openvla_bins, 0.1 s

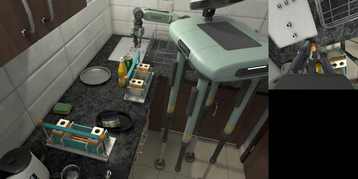R 27 -347 1513, 0 75 66, 83 37 -42, 20. Base. Camera 907, 0 -76 -65

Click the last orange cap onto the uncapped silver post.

130 133 112 128 117 118 25 128 128 128
